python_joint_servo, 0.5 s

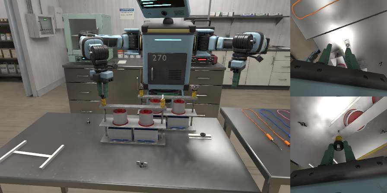R joints 107 50 -103 88 95 -83 -117, 506 -331 258, 0 0 -100, 44 90 0, 27. L joints 98 62 -81 106 91 -98 -78, 431 340 307, 0 0 -100, 84 -54 0, 38. Torso joints 510. Base. Camera 1397 -45 587, -93 -8 -35, -8 100 0
right.servo_j([1.874, 0.879, -1.800, 1.536, 1.666, -1.456, -2.045])
right.gripper.move(0.027)
left.servo_j([1.704, 1.081, -1.405, 1.857, 1.597, -1.712, -1.361])
left.gripper.move(0.038)
torso.move(0.510)
base.move(0.000, 0.000, 0.000)

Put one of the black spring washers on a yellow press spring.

right.servo_j([1.858, 0.879, -1.802, 1.536, 1.656, -1.441, -2.045])
right.gripper.move(0.017)
